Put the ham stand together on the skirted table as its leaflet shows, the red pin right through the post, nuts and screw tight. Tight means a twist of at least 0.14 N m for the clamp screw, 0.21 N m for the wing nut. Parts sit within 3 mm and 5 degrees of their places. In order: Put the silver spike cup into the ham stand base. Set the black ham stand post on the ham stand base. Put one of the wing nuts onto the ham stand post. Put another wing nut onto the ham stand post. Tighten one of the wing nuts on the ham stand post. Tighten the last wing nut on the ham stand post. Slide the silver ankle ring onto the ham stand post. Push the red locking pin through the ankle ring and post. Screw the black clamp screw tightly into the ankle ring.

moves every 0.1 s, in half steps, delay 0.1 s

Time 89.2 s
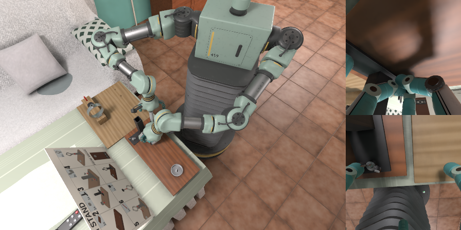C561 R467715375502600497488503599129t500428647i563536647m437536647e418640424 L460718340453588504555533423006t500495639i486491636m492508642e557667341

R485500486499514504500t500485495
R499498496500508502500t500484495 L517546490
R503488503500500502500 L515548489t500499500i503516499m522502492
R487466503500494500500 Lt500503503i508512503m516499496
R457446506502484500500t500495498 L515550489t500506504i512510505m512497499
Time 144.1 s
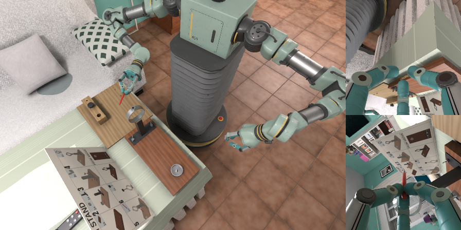C561 R438682387468510406586546476002t500492645i509505645m493505645e412660495 L558690327457588518529533410016t500516647i514492646m486492646e645633351

R566502492492552508500e600658383
R566502492492552508500e623654389
R566504490494554509500e643648398
R574506486496548507500e652628404
R588512471497536505500e650600406
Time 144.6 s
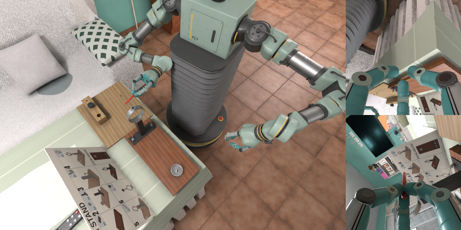C561 R450683385438503422569549447002t500492645i509505645m493505645e431690472 L558690327457588518529533410016t500516647i514492646m486492646e645633351

R599518453497522503500e635570408
R598522430e616542408
R587522419e596520413
R570520421500502500500e573504424
R549516438
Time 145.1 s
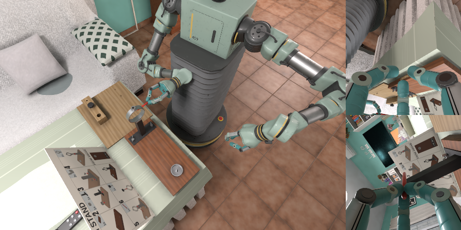C561 R468687375425500433558550435002t500492645i509505645m493505645e457705454 L558690327456588518529533410016t500516647i514492646m486492646e645633351

R528508464
hold
R503500497
hold
R500498502
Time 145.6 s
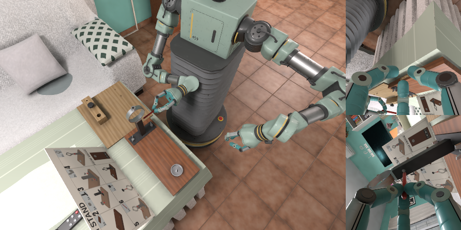C561 R474689366425500434557550435002t500492645i509505645m493505645e464705446 L558690327456588518529533410016t500516647i514492646m486492646e645633351

hold
R495498503498496501500
R491498504497492503500
R489498501497492503500
R488496497i486493491
R489496493
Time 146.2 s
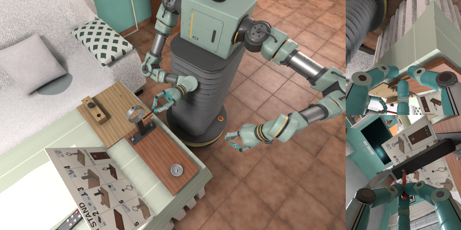C561 R473689366427499431559550437002t500492645i509505645m493505645e460703447 L558690327456588518529533410016t500516647i514492646m486492646e645633351

R489496493
R489498493
R489498493
R487498493
R487498493
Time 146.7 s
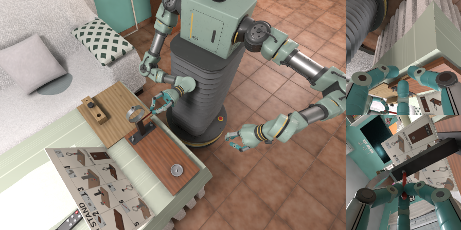C561 R471689365428498431559550437002t500492645i509505645m493505645e458702447 L558690327456588518529533410016t500516647i514492646m486492646e645633351

R487498493
R489498493
R489496493
R489496493
R489496493
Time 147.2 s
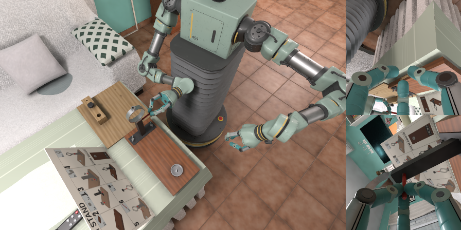C561 R469689362428498431559550437002t500492645i509505645m493505645e457701446 L558690327456588518529533410016t500516647i514492646m486492646e645633351

R489498493
R489498493
R489498493
R489496493
R487496493
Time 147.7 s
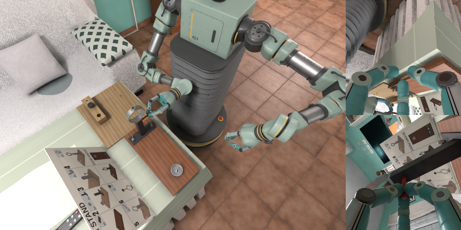C561 R467689360428498431559550437002t500492645i509505645m493505645e456700445 L558690327456588518529533410016t500516647i514492646m486492646e645633351

R487496493
R489498493
R489498493
R489498493
R489498493
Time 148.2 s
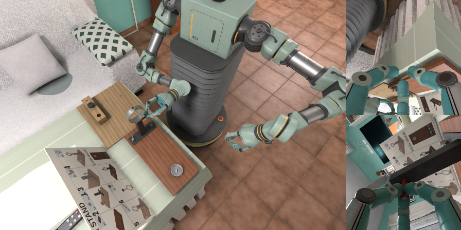C561 R465689359428498431559550437002t500492645i509505645m493505645e454699445 L558690327456588518529533410016t500516647i514492646m486492646e645633351

R489498493
R489496493
R489496493e488488489
R489498493
R489498493
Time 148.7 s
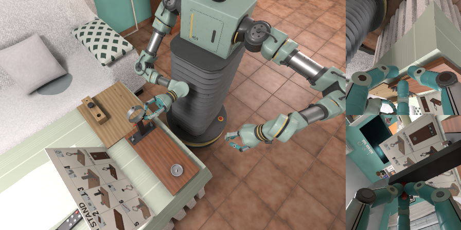C561 R462689357428498431559550437002t500492645i509505645m492505645e453697444 L558690327456588518529533410016t500516647i514492646m486492646e645633351

hold
R494496499
hold
hold
R500498502
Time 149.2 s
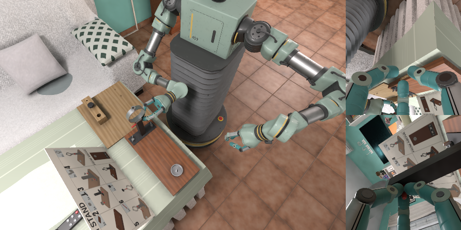C561 R461689355428498431559550437002t500492645i509505645m492505645e451696443 L558690327456588518529533410016t500516647i514492646m486492646e645633351

hold
Rt501506497i492496496m508496496
Rt500501500i499500500m501500500
Rt500499500i501501500m499501500
Rt500497500i502501500m498501500
Rt500496499i503501499m497502499
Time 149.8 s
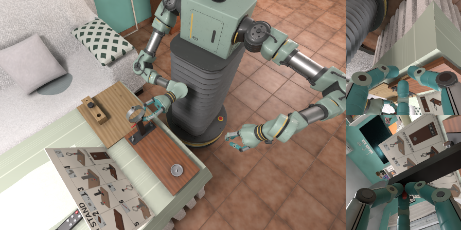C561 R461689355428498431559550437005t500491646i510506646m491506646e451696443 L558690327456588518529533410016t500516647i514492646m486492646e645633351

Rt500493500i505503500m495503500
Rt500493501i505503501m494503501
hold
Rt500497501i502501501
hold
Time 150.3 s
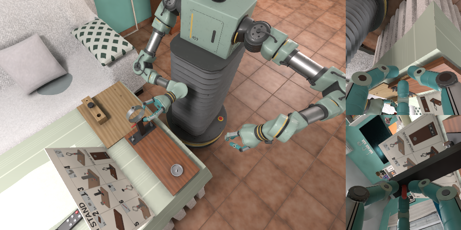C561 R461689355428498431559550437019t500482646i516509646m485509646e451696443 L558690327456588518529533410016t500516647i514492646m486492646e645633351

hold
Rm499500500
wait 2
R529496530t500493500i507504500m493504500
R556496557500498500500t500487500i512507500m489507500
R565496578502486500500t500488500
R549492583504472501500e466504551
R523488582508460502500
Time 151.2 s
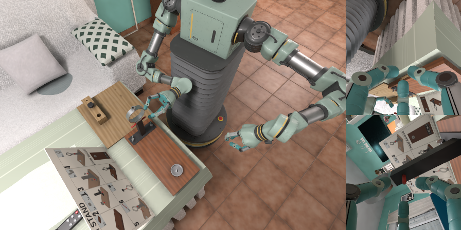C561 R469689363431499428562551440044t500469647i526515646m474515647e455700446 L558690327456588518529533410016t500516647i514492646m486492646e645633351

R497484578510454501500
R476484572510452501500m499500500
R460482566512452501500
R446482557512450501500e353360584
R438484548512450501500e359338592
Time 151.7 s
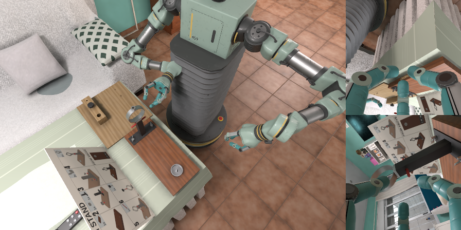C561 R467687377457504410577554466048t500468647i528516646m472516647e434690460 L558690327456588518529533410016t500516647i514492646m486492646e645633351

R428486540512452501500e376322599
R423488534513452499500
R421490527515452500500
R420492523515452500500
R421492519516450500500
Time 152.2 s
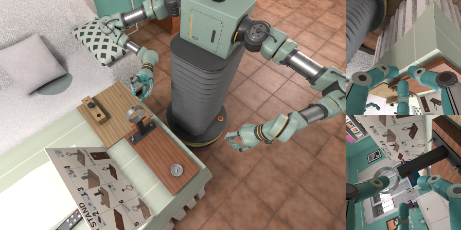C561 R454685383489512401583556497048t500468647i528516646m472516647e410657481 L558690327456588518529533410016t500516647i514492646m486492646e646633351

R422494515516452500500
R435496512516460500500
R452500511515472500500
R466500506512478501500
R474498504510482501500
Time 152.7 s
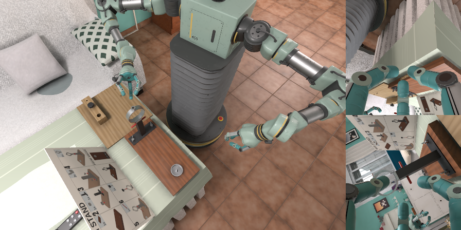C561 R441684386516521403580555525048t500468647i528516646m472516647e408639499 L558690327456588518529533410016t500516647i514492646m486492646e646633351

R479496501508482500500e510528527
R470502503512486503500e515552537
R462506505514490503500e518558535
R466500506512488503500e515548522
R472496505510486502500e510534511
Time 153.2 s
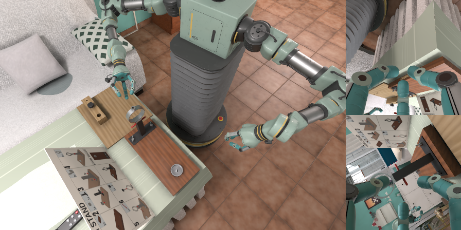C561 R436685386526528408576554538048t500468647i528516646m472516647e410645506 L558690327456588518529533410016t500516647i514492646m486492646e645633351

R477492502508486502500e505522503
R475492502510486502500
R467494500514484503500
R451494500523480506500
R438494501532478510500
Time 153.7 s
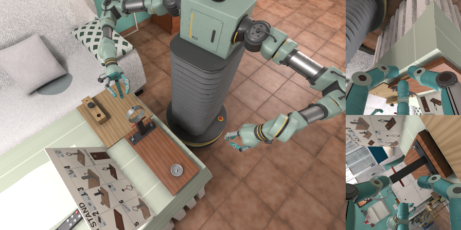C561 R430685386534536413570551549048t500468647i528516646m472516647e411649507 L558690327456588518529533410016t500516647i514492646m486492646e645633351

R428492500537478516500
R423494501541480519500
R423494501542484521500
R423492501544486523500
R425492502543488525500
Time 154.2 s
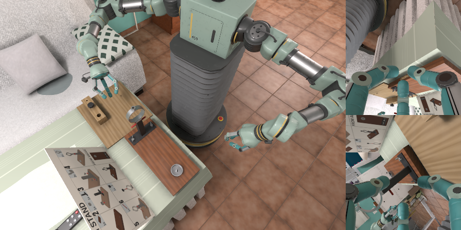C561 R415685386540561431557543571048t500468647i528516646m472516647e408642497 L558690327457588518529533410016t500516647i514492646m486492646e646633351

R426492500543490527500
R426494500542492529500
R426494500542492531500
R426494500542492531500
R426498500542492531500
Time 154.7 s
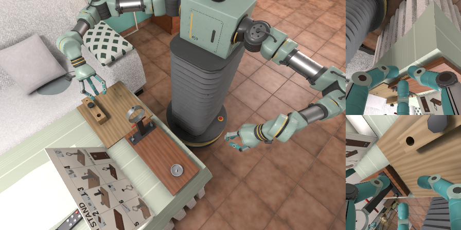C561 R401685387532582453545531584048t500468647i528516646m472516647e406632481 L558690327457588518529533410016t500516647i514492646m486492646e646633351

R428506500542492531500
R434518500540492531500
R442532500540492531500
R455548499540492531500
R469562498538492530500
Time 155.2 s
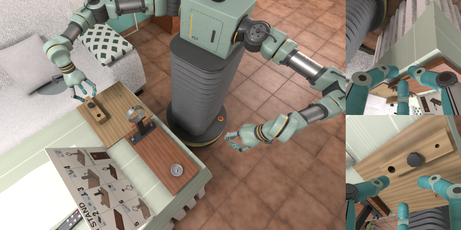C561 R385689387514598483535512593048t500468647i528516646m472516647e408624463 L558690327457588518529533410016t500516647i514492646m486492646e646633351

R484572500530494526500
R493576502520496518500
R497566503
R499542504
hold
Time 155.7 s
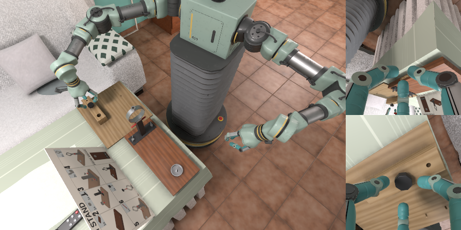C561 R382703387501600500531500595048t500468647i528516646m472516647e412628450 L558690327456588518529533410016t500516647i514492646m486492646e646633351

hold
hold
hold
R501510502
R504522501
R504532501
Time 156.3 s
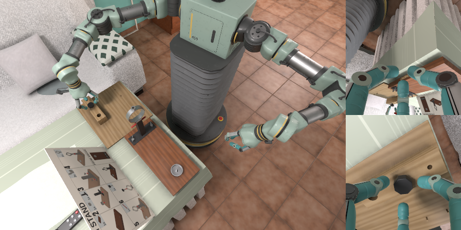C561 R382705387500600500531500595048t500468647i528516646m472516647e412630450 L558690327456588518529533410016t500516647i514492646m486492646e646633351

R501530502500500502500
R501520502
hold
hold
hold
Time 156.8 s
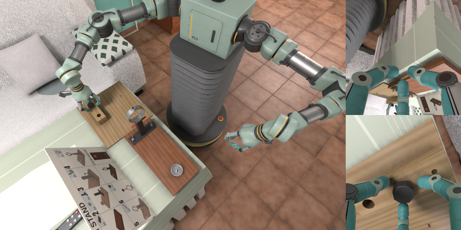C561 R382711387500600500531500595048t500468647i528516646m472516647e413633449 L558690327456588518529533410016t500516647i514492646m486492646e646633351

hold
Rt500509500i493496500m508496500
Rt500503499i497498499m504498499
Rt500511496i486492495m514492494
Rt500505500i496498500m504497500
Rt500502501m502499501
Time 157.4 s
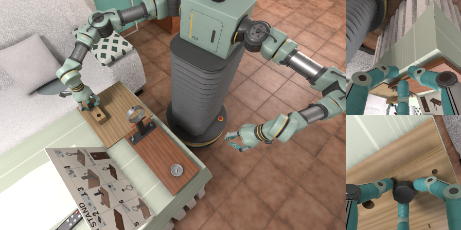C561 R382711387500600500531500595030t500476645i520512644m481511644e413633449 L558690327456588518529533410016t500516647i514492646m486492646e646633351

Rt500502499i496497499m504498499
Rt500512494i483489491m517490491
Rt500521489i473484482m527484482
Rt500521489m526485482
hold
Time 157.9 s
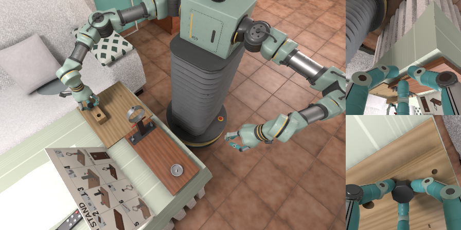C561 R382711387500600500531500595027t500477645i519511645m482510645e413633449 L558690327456588518529533410016t500516647i514492646m486492646e646633351

Rm525486483
hold
hold
R500456502
R501414502500496500500
R501378502500482500500
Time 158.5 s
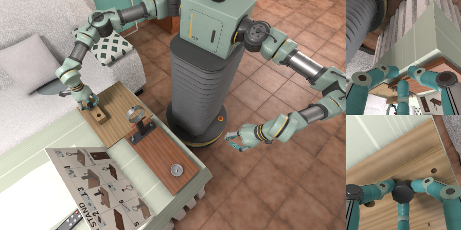C561 R382708387500600500531500595026t500478645i519511645m483511644e413633449 L558690327457588518529533410016t500516647i514492646m486492646e646633351

R506368501500462500500
R520376495500442500500
R537388485500426500500
R556406475500418500500
R570420466500414500500
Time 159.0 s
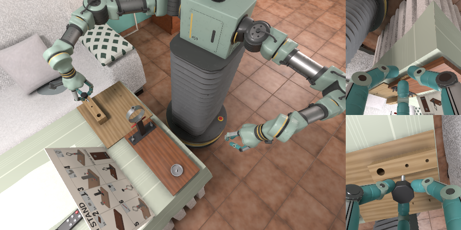C561 R386684385499600499498501600026t500478645i519511645m483511644e412618451 L558690327456588518529533410016t500516647i514492646m486492646e646633351

R582434463500414500500
R589444459500412500500i474486483m524485484
R594450456502412500500
R594454456502412500500
R594454456500414500500
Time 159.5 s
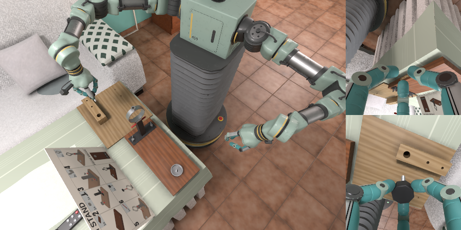C561 R402672377499600500441500581026t500478645i518511645m482510644e416608447 L558690327456588518529533410016t500516647i514492646m486492646e646633351

R591452457500414498500
R591448457500414498500
R591446457500414498500
R589444457500414500500
R589442459500412500500
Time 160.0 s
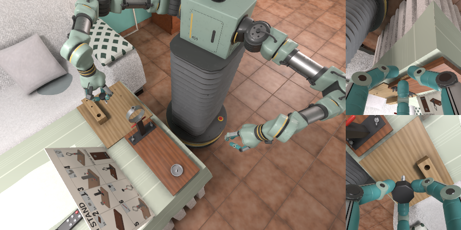C561 R421662367500600500406500533026t500478645i518511645m482510644e422601439 L558690327456588518529533410016t500516647i514492646m486492646e646633351

R586438460500412500500
R584438461500412500500
R585436460498414500500
R585436460498414500500
R585436460500414500500
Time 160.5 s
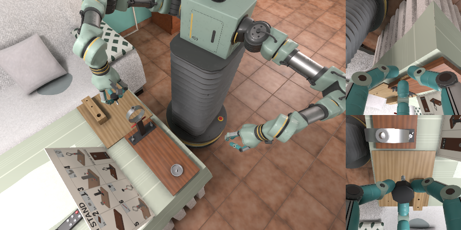C561 R438651358500600500404500473026t500478645i518511645m482510644e432593430 L558690327456588518529533410016t500516647i514492646m486492646e646633351

R584440461500416500500
R575456465500430502500
R563476473500448500500
R539490483500468500500
hold
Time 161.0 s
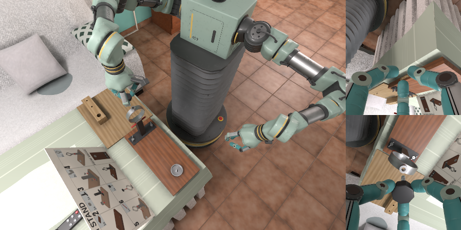C561 R453642350500600500428500430026t500478645i518511645m482510644e444587421 L558690327456588518529533410016t500516647i514492646m486492646e646633351

hold
hold
R501498504
hold
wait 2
R501500504500500498500
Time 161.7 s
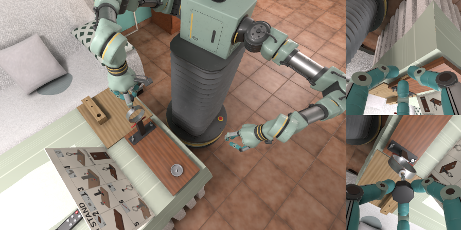C561 R455642349500600500431500427026t500478645i518511645m482510644e446587420 L558690327456588518529533410016t500516647i514492646m486492646e646633351

R501504504501500496500
R501508504
R501510504
R501510504
R501512504
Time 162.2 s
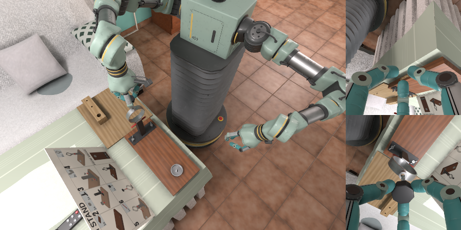C561 R455643349501600500432501427026t500478645i518511645m482510644e446588419 L558690327456588518529533410016t500516647i514492646m486492646e646633351

R499512504
R499512504
R499512504t500520490i475485483m524484483
R501510504
R501510504
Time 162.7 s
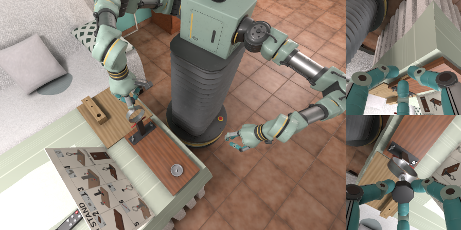C561 R455646349501600500431501427026t500478645i518511644m482510644e445590419 L558690327456588518529533410016t500516647i514492646m486492646e646633351

R499510504
R499512504
R499512504
R499512506
R499512506
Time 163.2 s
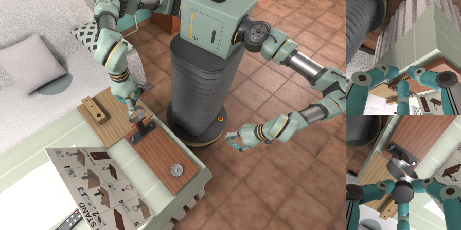C561 R455649349501600500432501427026t500478645i518511644m482510644e444591419 L558690327456588518529533410016t500516647i514492646m486492646e646633351

R501512504
R501512504
R501510504
R499510504
R499510504
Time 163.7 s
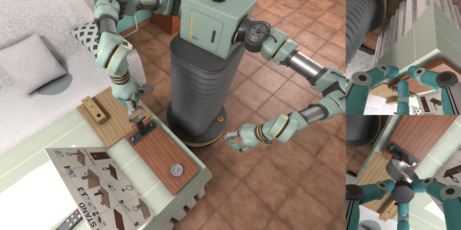C561 R455652349501600500432501427026t500478645i518511644m482510644e443593419 L558690327456588518529533410016t500516647i514492646m486492646e646633351

R499512504
hold
hold
hold
R501502504502546500500
R501502502502592500500
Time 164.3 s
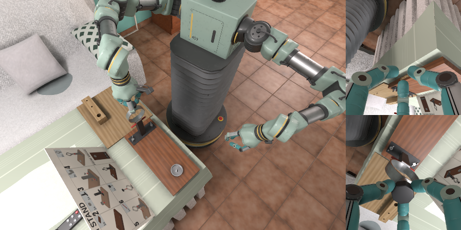C561 R455653349501600500431501427026t500478645i518511644m482510644e442594419 L558690327456588518529533410016t500516647i514492646m486492646e646633351

R501502502502630500500
R501502502502644500500
R501502504504650501500
R501502504504650501500
R501502504504650501500
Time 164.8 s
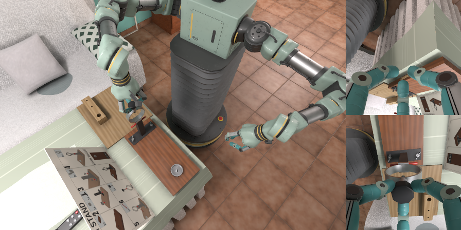C561 R455653349501600501400501497026t500478645i518510644m482510644e442594419 L558690327456588518529533410016t500516647i514492646m486492646e646633351

R500502502501650502500
R499502504501652502500
R499502504503652503500
R499502504504652501500
R500502502504652501500
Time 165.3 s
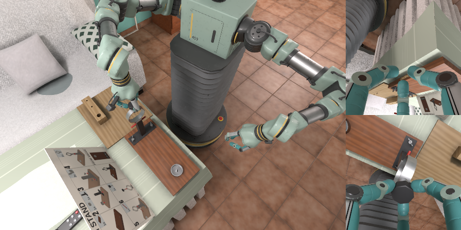C561 R455653349501600501447500585026t500478645i518510644m482510644e442595419 L558690327456588518529533410016t500516647i514492646m486492646e646633351

R501502502504652501500
R501502504504652501500
R501502504504650501500e498518493
R499502504504650501500
R501502504504650501500
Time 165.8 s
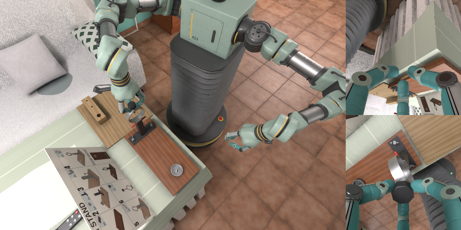C561 R455653349502600501546498589026t500478645i518510644m482510644e442596418 L558690327456588518529533410016t500516647i514492646m486492646e646633351

R501502504504652501500
R501502504504652501500
R501502504504652501500
R501502504504650501500
R499502504504650501500
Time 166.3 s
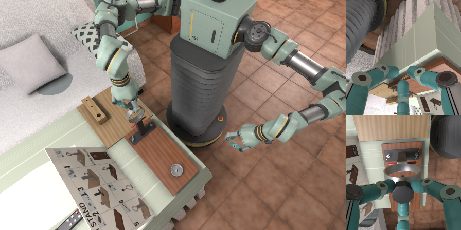C561 R455653349502600501600498505026t500478645i518510644m482510644e441598418 L558690327456588518529533410016t500516647i514492646m486492646e646633351

R499502504502652500500
R499502504502652500500
R499502506502652500500
R499502506502644500500
R499502504502606500500
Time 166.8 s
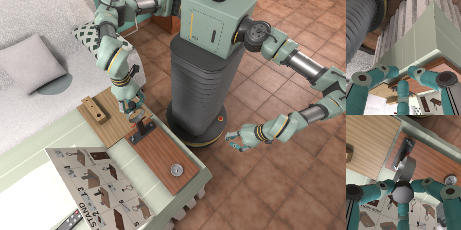C561 R455653349502600501555500416026t500478645i518510644m482510644e440600418 L558690327456588518529533410016t500516647i514492646m486492646e646633351

hold
R501502504
hold
hold
hold
